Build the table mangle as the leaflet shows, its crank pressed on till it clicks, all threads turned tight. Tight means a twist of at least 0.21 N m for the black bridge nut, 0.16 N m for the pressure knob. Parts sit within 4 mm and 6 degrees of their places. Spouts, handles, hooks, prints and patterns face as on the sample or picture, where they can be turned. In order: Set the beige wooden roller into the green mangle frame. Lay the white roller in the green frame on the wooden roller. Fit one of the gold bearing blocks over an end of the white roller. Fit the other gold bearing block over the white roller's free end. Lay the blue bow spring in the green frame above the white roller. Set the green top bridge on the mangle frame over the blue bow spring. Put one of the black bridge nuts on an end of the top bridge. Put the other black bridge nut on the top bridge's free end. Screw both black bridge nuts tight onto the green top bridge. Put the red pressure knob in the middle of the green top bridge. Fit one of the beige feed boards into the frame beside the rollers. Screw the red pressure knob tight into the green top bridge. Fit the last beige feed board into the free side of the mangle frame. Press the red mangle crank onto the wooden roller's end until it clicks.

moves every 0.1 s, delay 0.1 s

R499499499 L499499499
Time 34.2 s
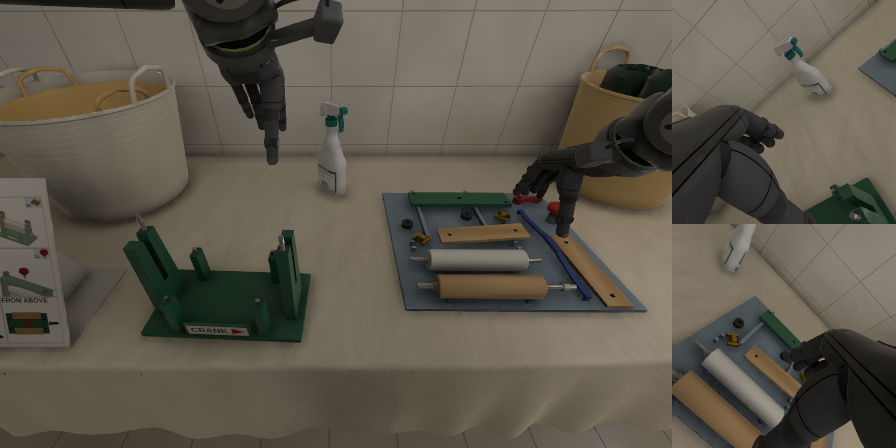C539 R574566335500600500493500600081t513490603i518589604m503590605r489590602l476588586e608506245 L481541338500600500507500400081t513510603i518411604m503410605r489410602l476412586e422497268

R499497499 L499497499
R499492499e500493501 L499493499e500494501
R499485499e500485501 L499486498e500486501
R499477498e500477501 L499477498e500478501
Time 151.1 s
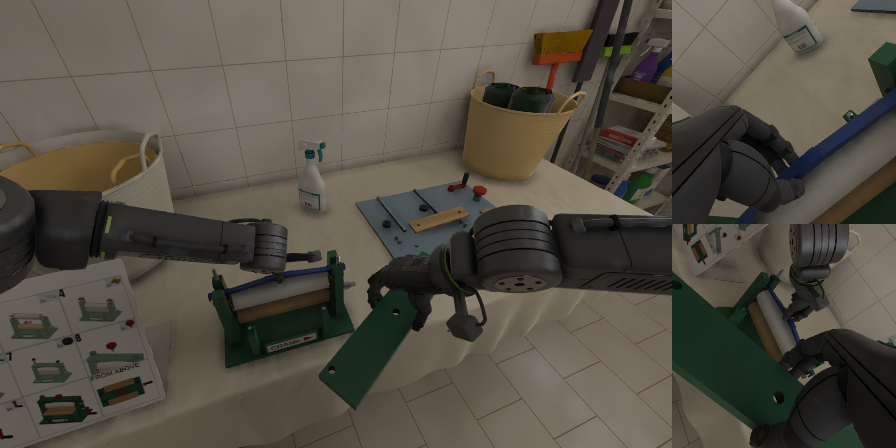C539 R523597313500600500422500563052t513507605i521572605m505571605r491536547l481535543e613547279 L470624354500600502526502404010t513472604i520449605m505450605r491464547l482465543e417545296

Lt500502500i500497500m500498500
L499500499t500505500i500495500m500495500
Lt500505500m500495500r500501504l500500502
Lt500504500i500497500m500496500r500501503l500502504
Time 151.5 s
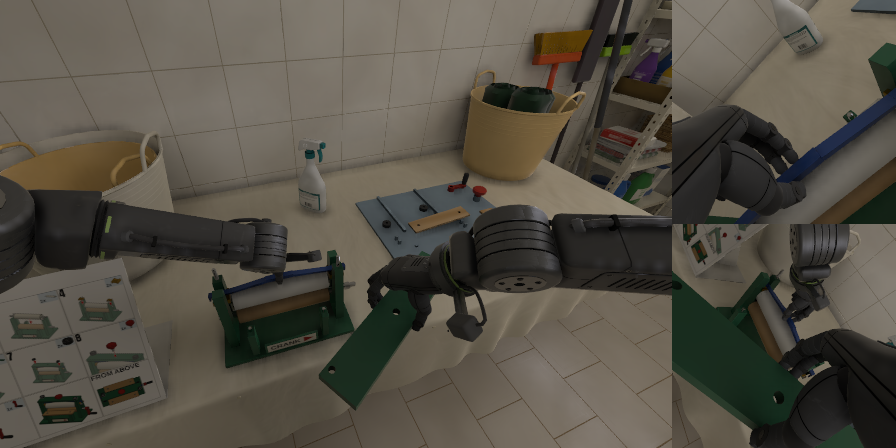C539 R523597313500600500422500563052t513507605i521572605m505571605r491536547l481535543e613547279 L470624354500600502526502404017t513476604i520445605m505446605r491464547l482465543e417545296

Li500498500r500502506l500501503
R498498499 L500498498m500499500l501501504
R489499506500503500500 L500489498t500501500m500499500r500501504l501501503
R477501516500507500500 L499477498
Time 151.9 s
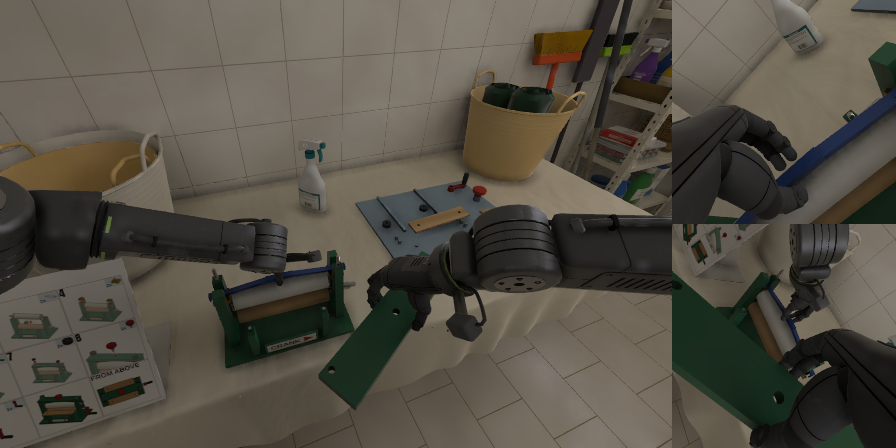C539 R522597313500600500422500563052t513507605i521572605m505571605r491536547l481535543e613547279 L470624354499600502526502404023t512478604i520443605m505443605r491466554l482467548e417545296

R463503528500512500500 L491465494500502500500l500500501
R452505536500515500500 L479459488500504500500l500500501e475475481
R445506540500517500500 L464463479500508500500e459476470
R443506541501518500500 L451470471500512500500e447482459
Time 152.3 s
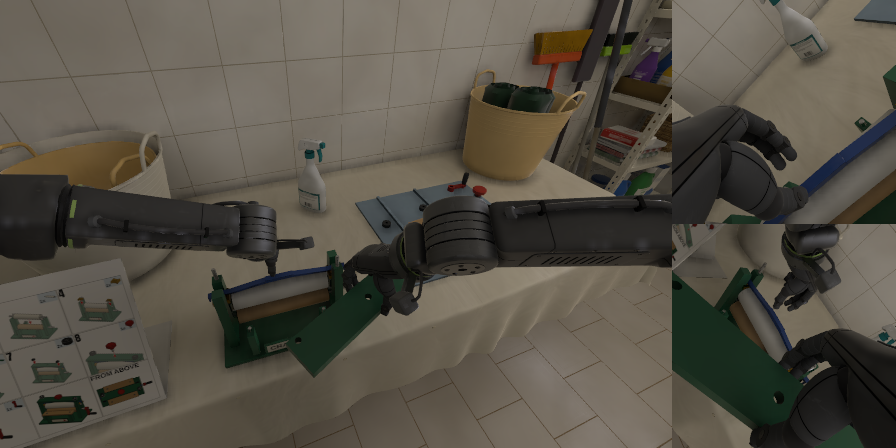C539 R511599322500600499431501573052t513507605i521572605m505572605r491536547l481535543e603545290 L466613352499600502524502403024t512479604i520443605m505442605r491467555l482467550e413540293

R443506541501518501500 L443477465499514500500e440491450
R443505541501518501500 L440481462499515500500e435505441
R443505541501518501500 L439482462499515500500e438514435
R444505542501518501500 L440483462499515500500e443520429
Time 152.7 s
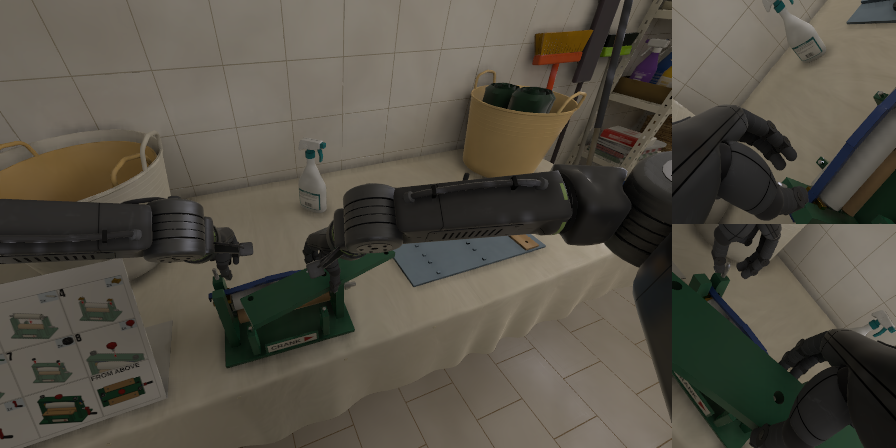C539 R493602337500600499447501585052t513507605i521572605m505572605r491536547l481535543e582545304 L449605342500600502509502400024t512479604i520443605m505442605r491467555l482467550e395536278

R446506541501517501500 L439483462499515500500e451526425
R450507539501516501500 L440483462499515500500e460530424
R461512530501513501500 L446483466499514500500
R474517519501509501500 L455486470499513500500
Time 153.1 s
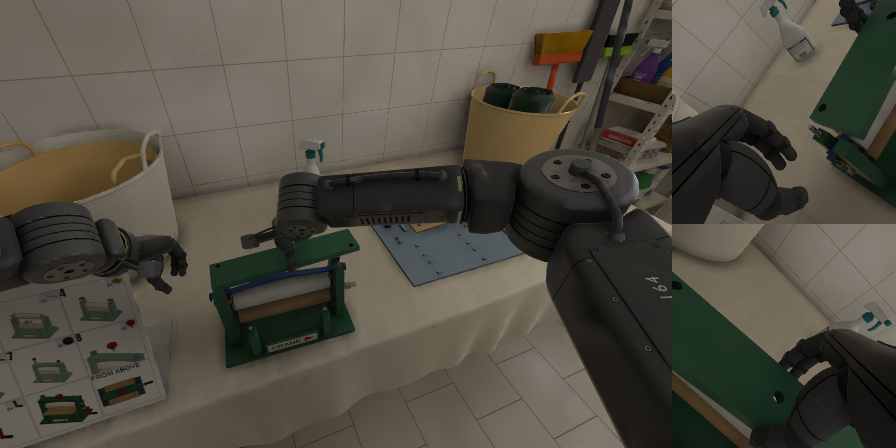C539 R475605350500600498464501593052t513507605i521572605m505572605r491536547l481535543e560548310 L429600330500600501492501400024t512479604i520443605m505442605r491467555l482467550e377544254

R487516510 L470490479
Rt501534493i498483498m500484497
R500503501501501500500 L495497495500502501500
hold
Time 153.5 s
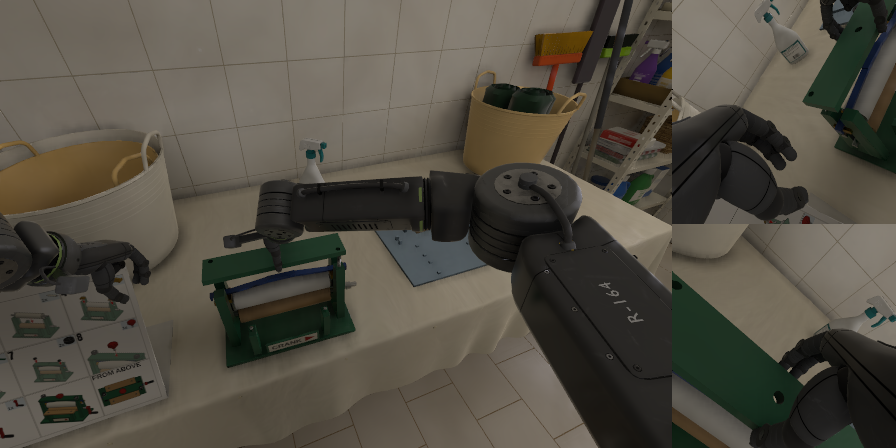C539 R470610355499600499470501595052t513507605i520572605m505572605r491536547l481535543e551552311 L419597324500600501482501402024t512479604i520443605m505442605r491467555l482467550e372551238

hold
hold
hold
hold
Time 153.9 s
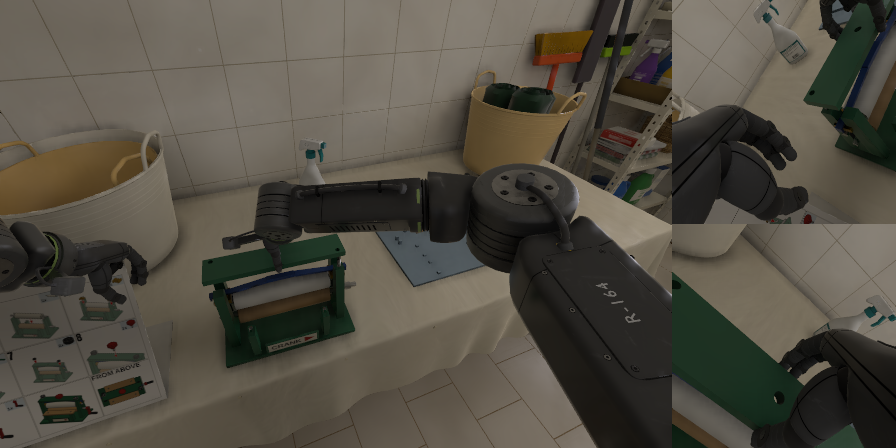C539 R470610354499600499470501595052t512507605i520572605m506572605r491536547l481535543e550552311 L418597324500600501482501402024t512479604i520443605m505442605r491467555l482467550e372551238

R503496499 L503499499
R504496499
L503499499
hold
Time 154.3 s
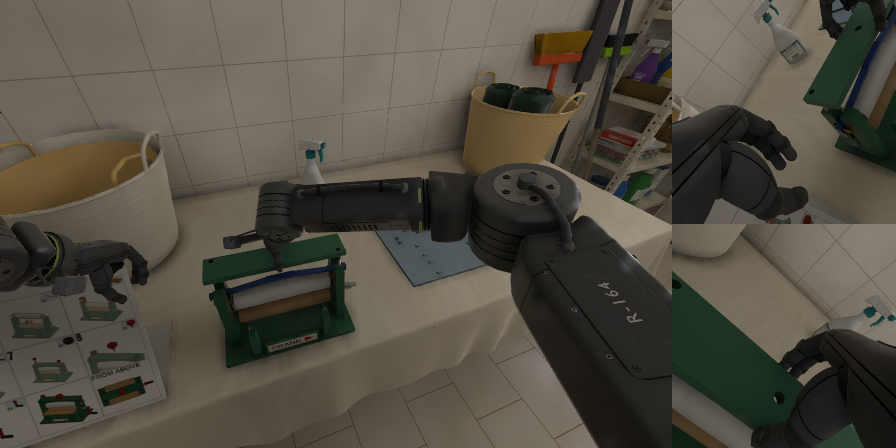C539 R471610355499600499470501595052t512507605i520572605m506572605r491536547l481535543e550552311 L419597324500600501482501402024t512479604i520443605m505442605r491467555l482467550e372551238

Rt503534492m499483496
hold
hold
R501500498500501500500
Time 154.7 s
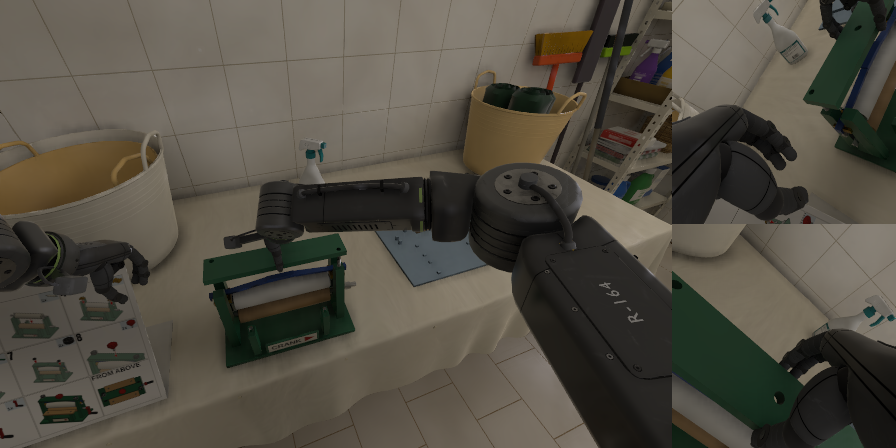C539 R471610355499600499470501595052t513507605i520572605m505572605r491536547l481535543e551552311 L419597324500600501482501402024t512479604i520443605m505442605r491467555l482467550e372551238

R502502498
R502503498500502499500
R501502498
R501502498
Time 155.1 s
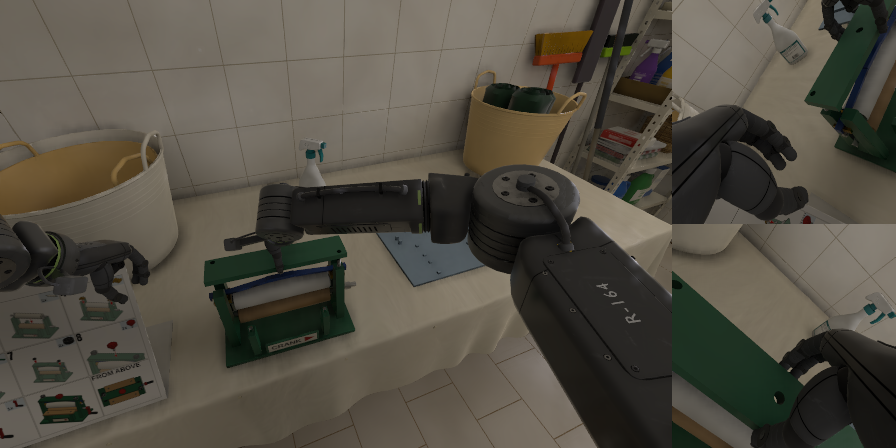C539 R471611354500600499472501596052t513507605i520572605m505572605r491536547l481535543e550552311 L419597324500600501482501402024t512479604i520443605m505442605r491467555l482467550e372551238

R501502498501500500500
R501502499
R501502499
R501502499
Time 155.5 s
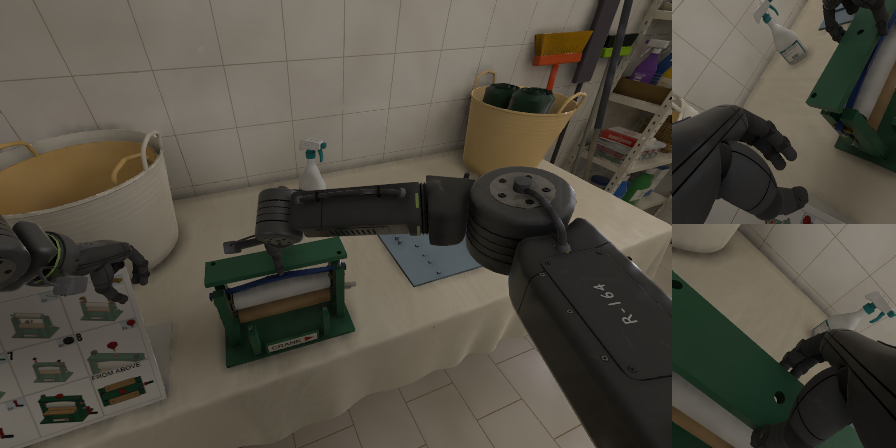C539 R471612355500600500472500596052t513507605i520572605m505572605r491536547l481535543e550553311 L419597324500600501482501402024t512479604i520443605m505442605r491467555l482467550e372551238

hold
hold
hold
hold
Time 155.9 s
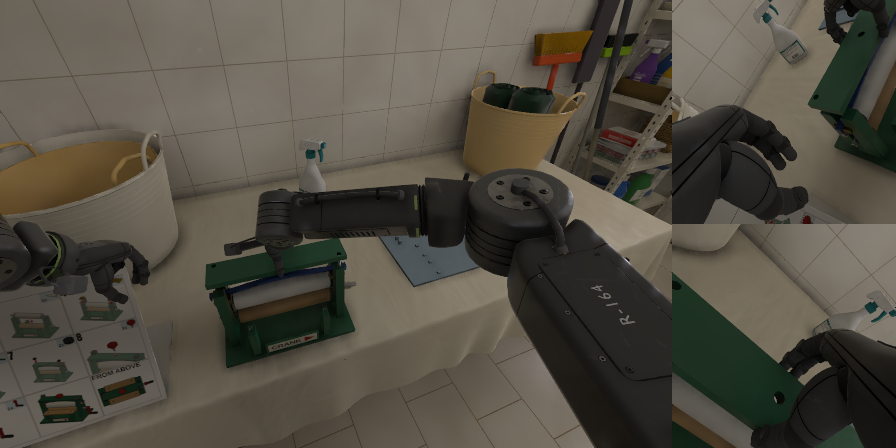C539 R471613354500600500472500596052t512507605i520572605m505572605r491536547l481535543e550554311 L419597324500600501482500402024t512479604i520443605m505442605r491467555l482467550e372551238

hold
hold
Rt504533492
R501498499
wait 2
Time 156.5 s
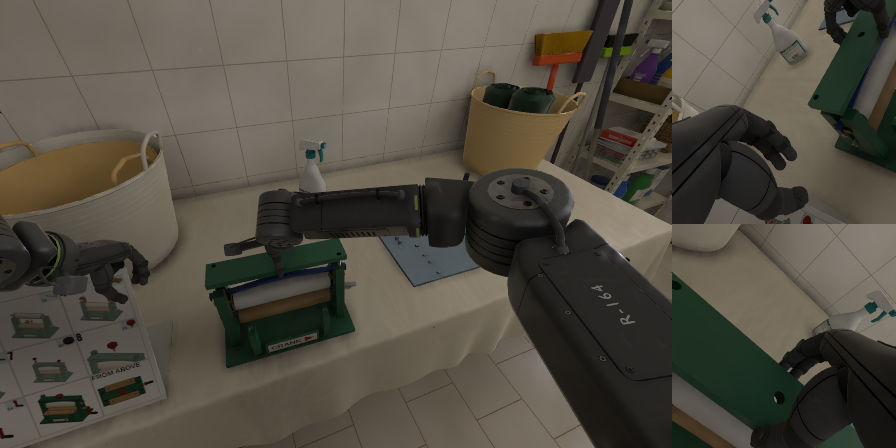C539 R471613354500600500472500596052t513507605i520572605m505572605r491536547l481535543e550554311 L419597324500600501482501402024t512479604i520443605m505442605r491467555l482467550e372551238

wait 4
R502500498
R502503497501501500500
R502506497
R501508498
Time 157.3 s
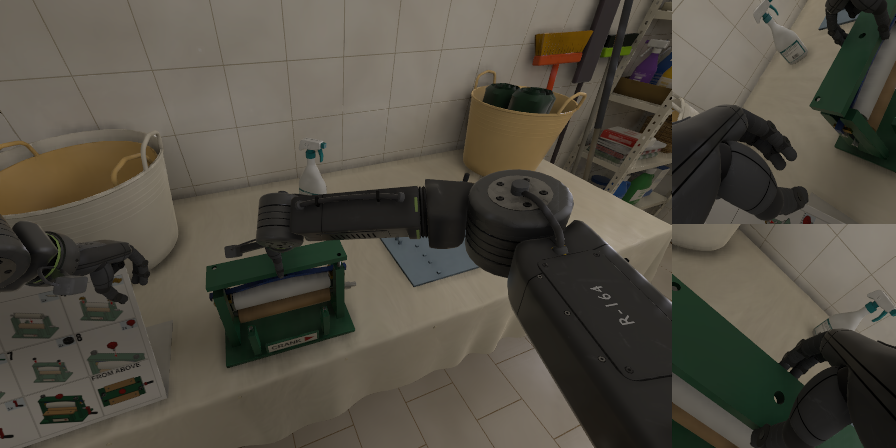C539 R471614354500600500472500596052t513507605i520572605m505572605r491536547l481535543e550554311 L419597324500600501482501402024t512479604i520443605m505442605r491467555l482467550e372551238

R501509498e496504500
R501509499e496504500
R501505499501500501500e499503500
Re500503500
